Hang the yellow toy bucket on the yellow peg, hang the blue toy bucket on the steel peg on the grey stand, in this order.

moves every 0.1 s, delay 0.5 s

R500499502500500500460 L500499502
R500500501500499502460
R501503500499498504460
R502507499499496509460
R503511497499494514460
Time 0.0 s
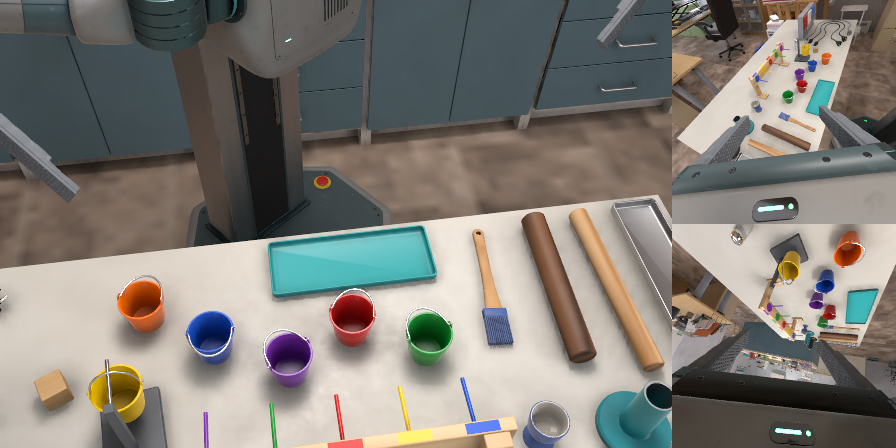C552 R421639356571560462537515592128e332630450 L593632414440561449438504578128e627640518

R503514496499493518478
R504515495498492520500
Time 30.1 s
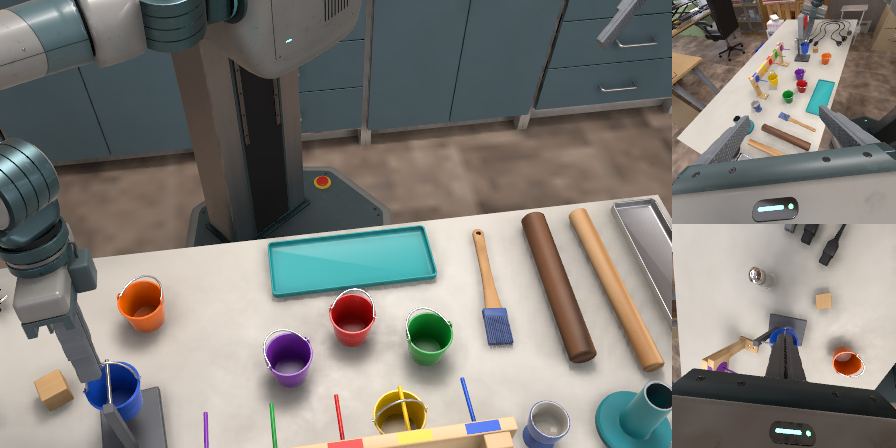C552 R427686339508596474473527592002e350634401 L593632414440561449437504578128e627640518

hold
hold
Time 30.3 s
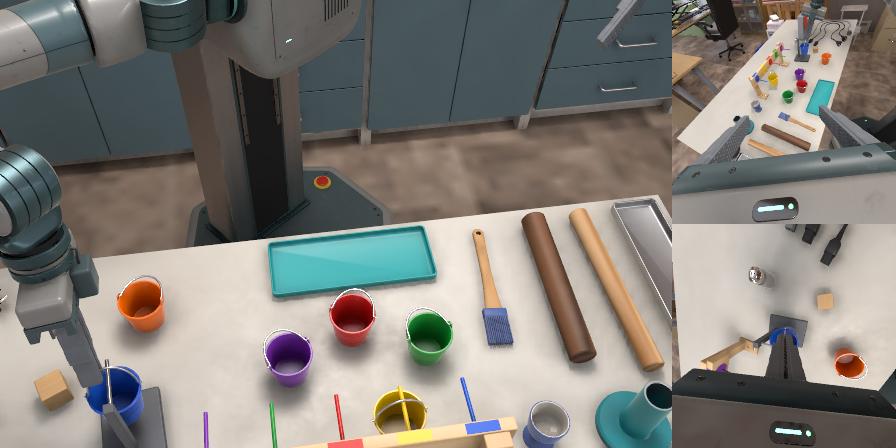C552 R427688339508596474473527592004e350634401 L593632414440561449437504578128e627640518

hold
hold
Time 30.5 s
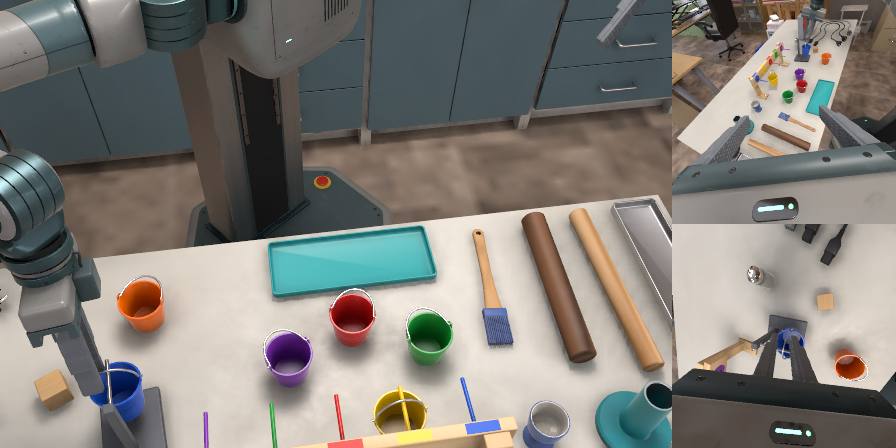C552 R427689339507596474473527592022e350635401 L593632414440561449437504578128e627640518

hold
hold
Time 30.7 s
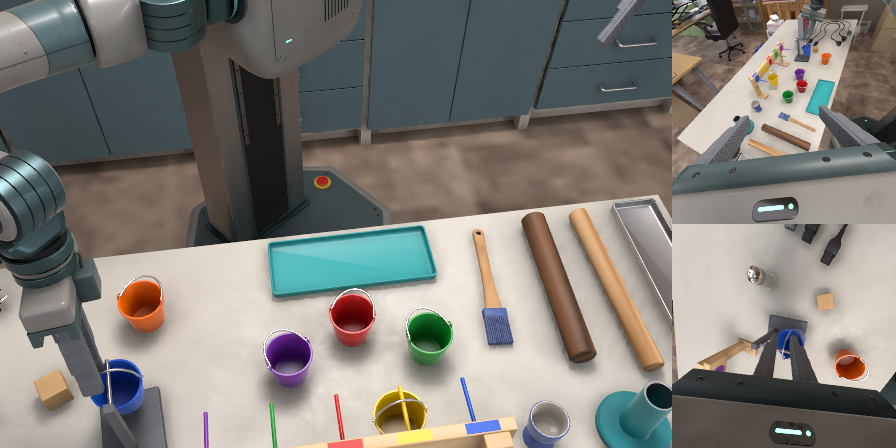C552 R427689339507596474473527592022e350635401 L593632414440561449437504578128e627640518

hold
hold
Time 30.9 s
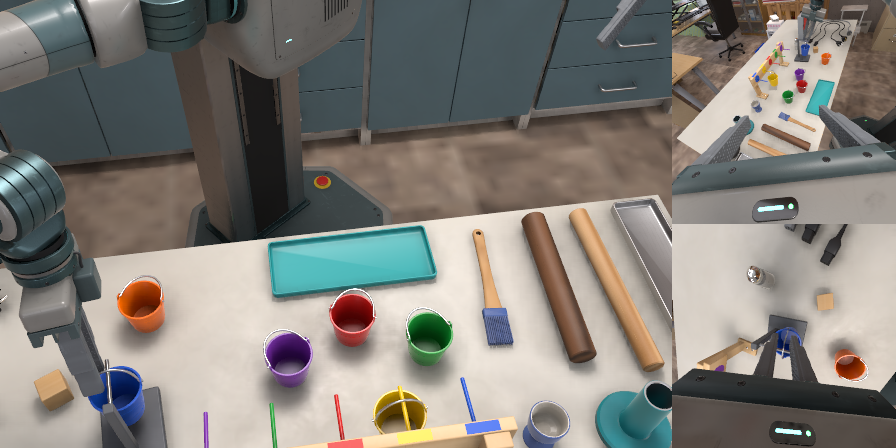C552 R427689339507596474473527592022e350635401 L593632414440561449437504578128e627640518

R500493503
R499485505
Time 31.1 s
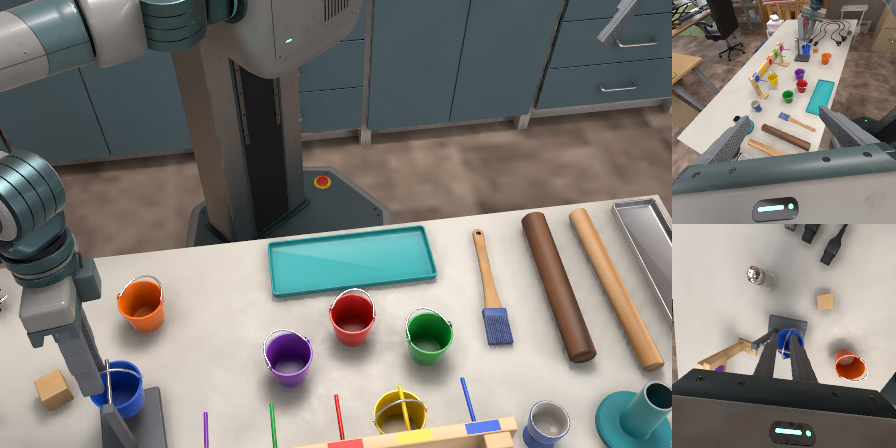C552 R427689339507596474473527592022e350635401 L593632414440561449437504578128e627640518

R498474509
R497465512499500500540
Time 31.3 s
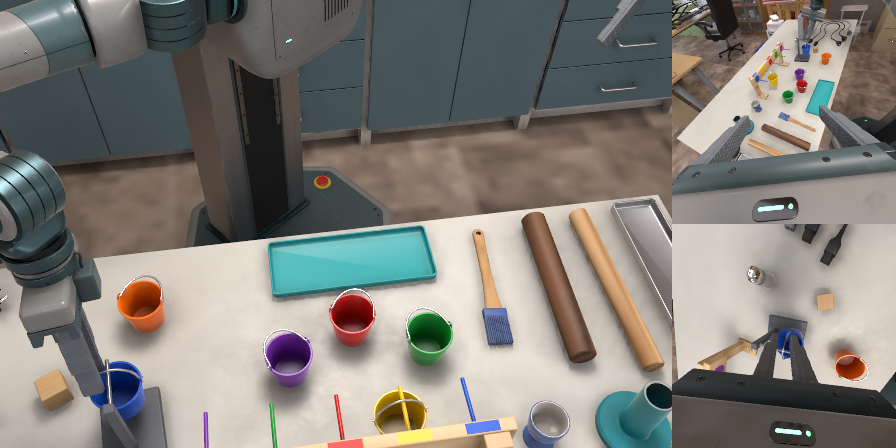C552 R427689339507596474473527592022e350635401 L593632414440561449437504578128e627640518

R496458515500500500540
R495454517500500500536
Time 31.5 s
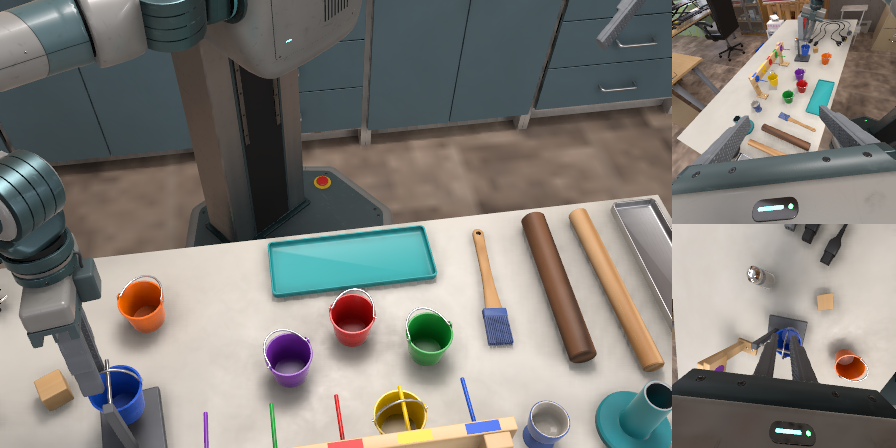C552 R427689339507596474473527592022e350635401 L593632414440561449437504578128e627640518

R495455518
R496459517e505503492
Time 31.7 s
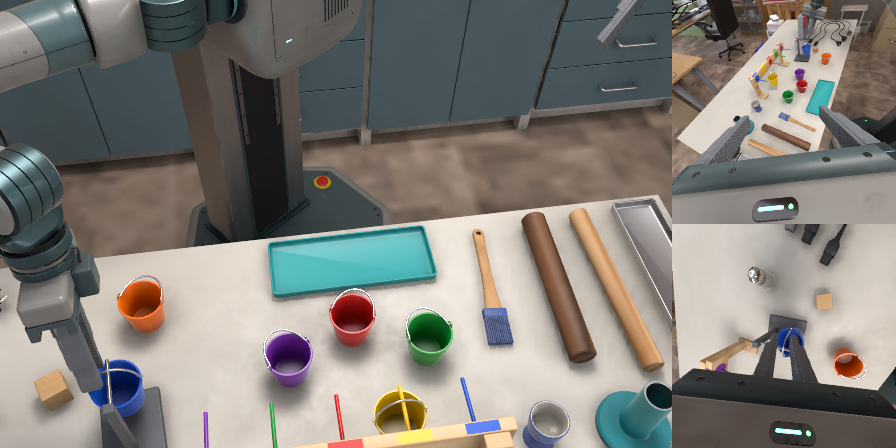C552 R427683341507596474473527592022e350635401 L593632414440561449437504578128e627640518

R497469513
R498479509
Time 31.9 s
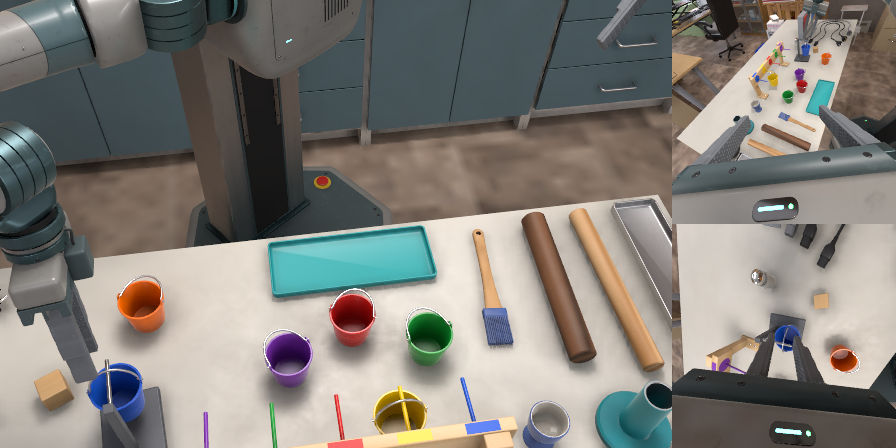C552 R426676343507596473473528592070e349635401 L593632414440561449437504578128e627640518

R499489505
hold
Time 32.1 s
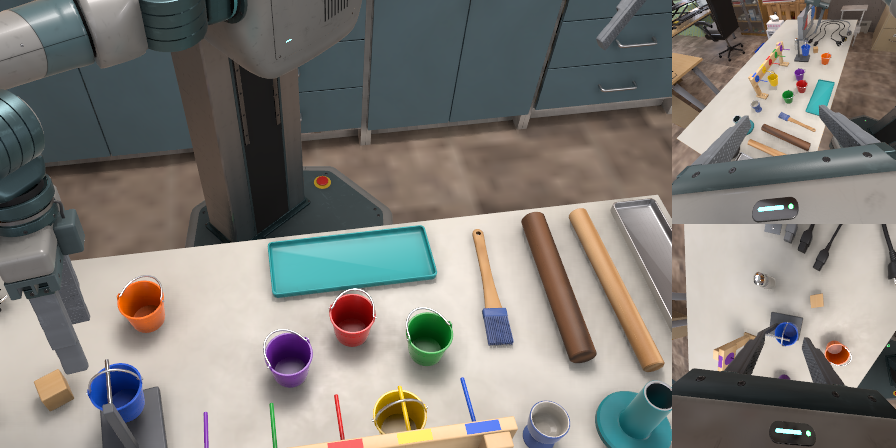C552 R425670345508596473473528592069e350635401 L593632414440561449437504578128e627640518

R500497502
R500498502
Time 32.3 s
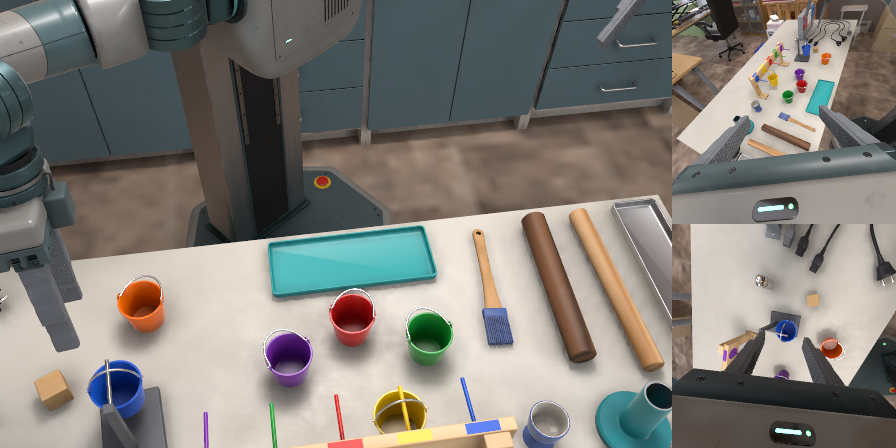C552 R424664348508596473473528592069e350635400 L593632414440561449437504578128e627640518

hold
hold
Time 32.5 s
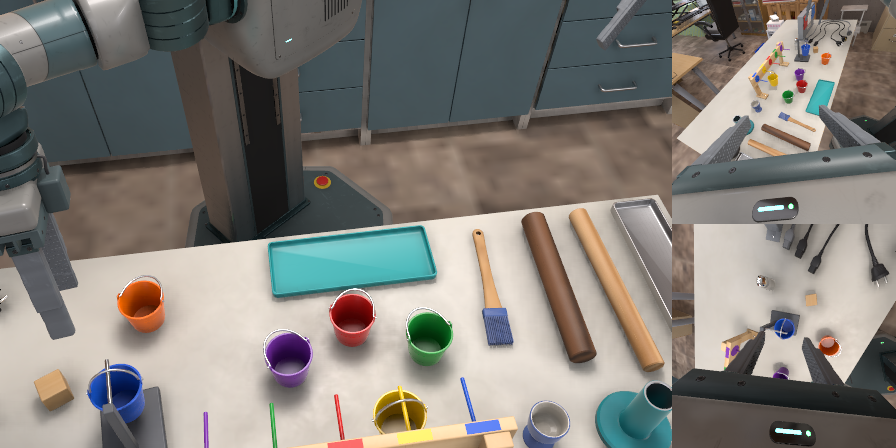C552 R424662349507596473473528592069e351635399 L593632414440561449437504578128e627640518

hold
hold
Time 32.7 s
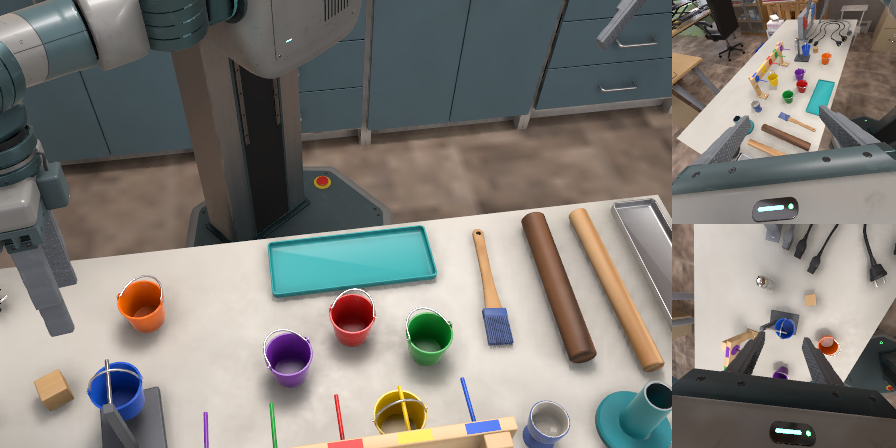C552 R424661349507596474473527592069e351635399 L593632414440561449437504578128e627640518

hold
hold
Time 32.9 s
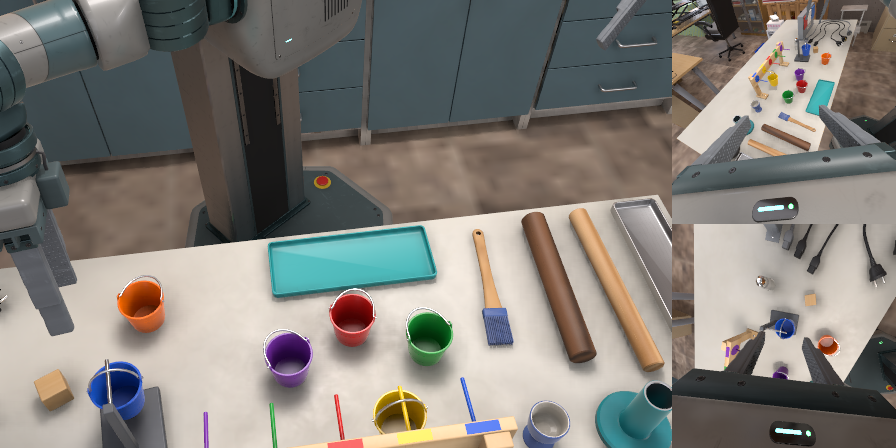C552 R424661349507596474473527592069e351635399 L593632414440561449437504578128e627640518

hold
hold
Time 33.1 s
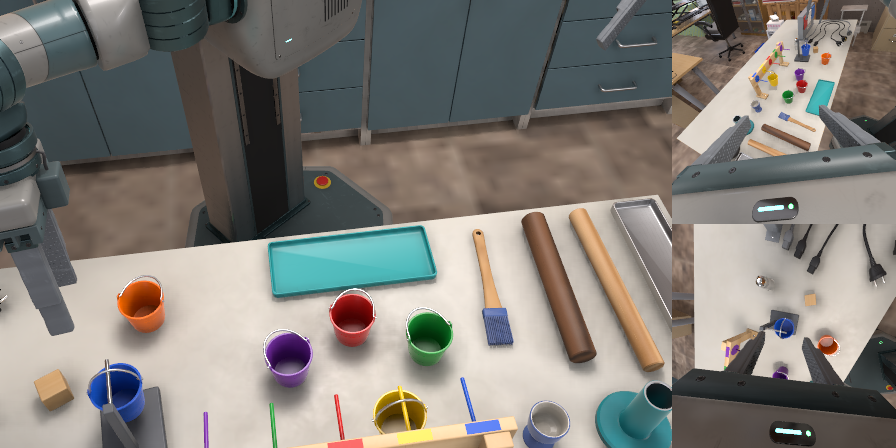C552 R424661349507596474473527592069e351635399 L593632414440561449437504578128e627640518

hold
hold
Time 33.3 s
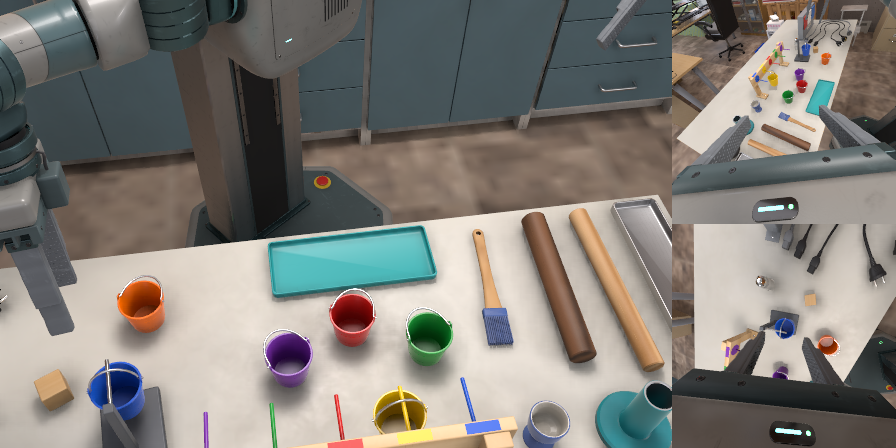C552 R424661349507596474473527592069e351635399 L593632414440561449437504578128e627640518

hold
hold
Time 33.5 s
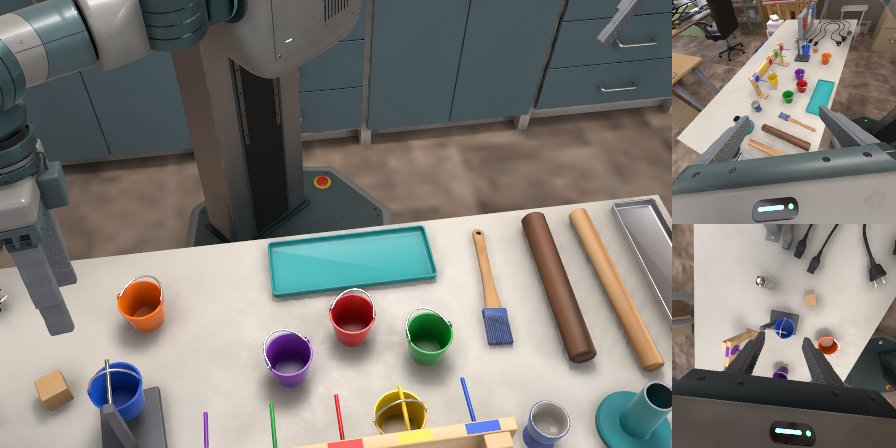C552 R424661349507596474473527592069e351635399 L593632414440561449437504578128e627640518

hold
hold
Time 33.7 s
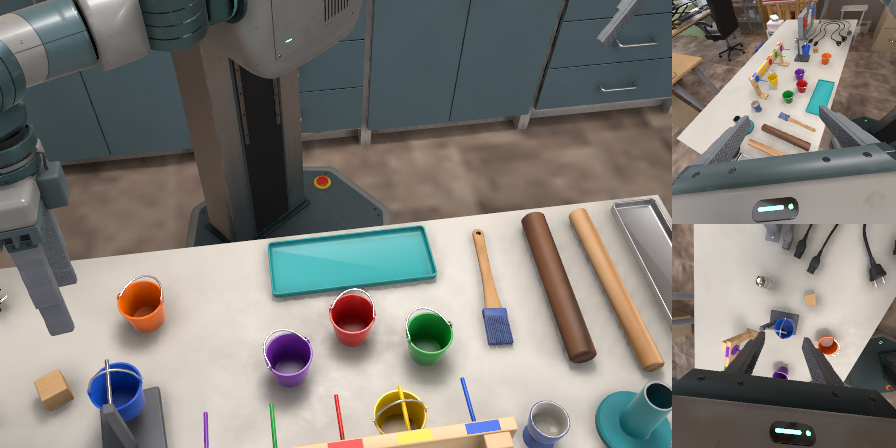C552 R424661349507596474473527592069e351635399 L593632414440561449437504578128e627640518

hold
hold
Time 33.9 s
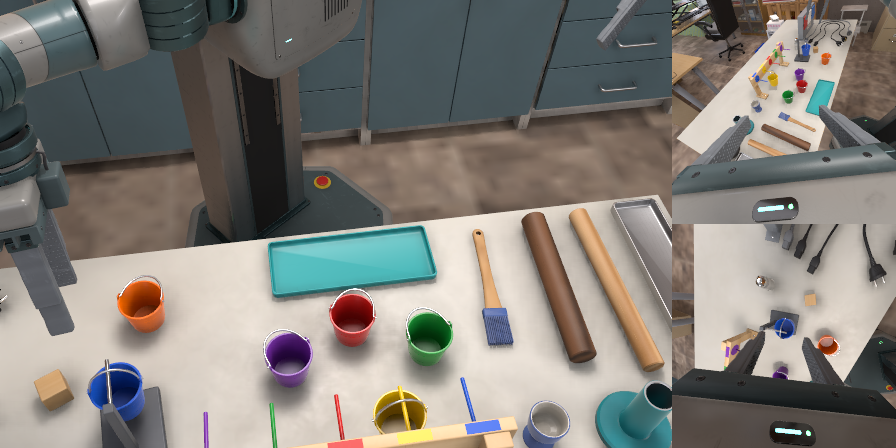C552 R424661349507596474473527592069e351635399 L593632414440561449437504578128e627640518

hold
hold
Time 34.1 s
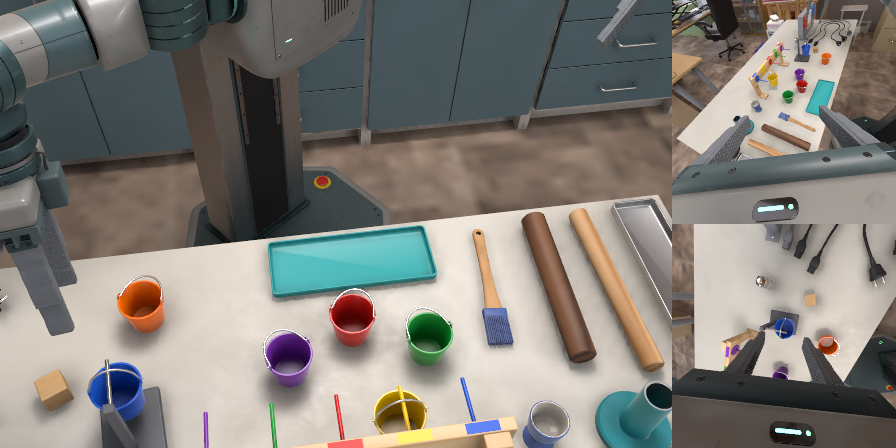C552 R424661349507596474473527592069e351635399 L593632414440561449437504578128e627640518

hold
hold
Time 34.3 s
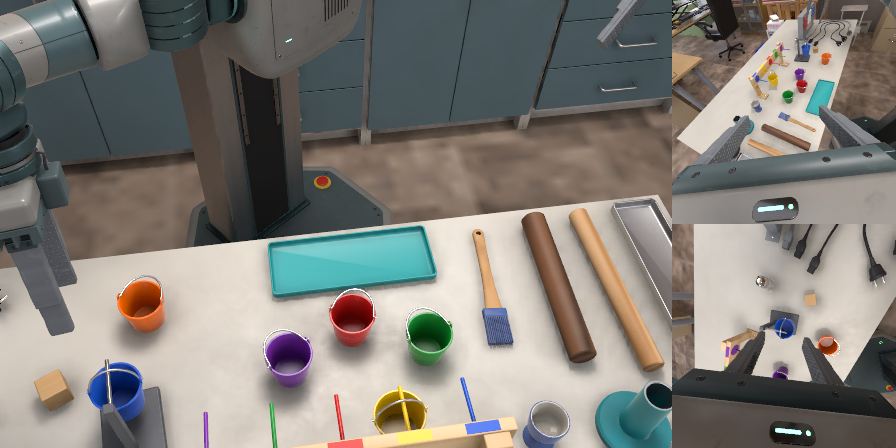C552 R424661349507596474473527592069e351635399 L593632414440561449437504578128e627640518

done
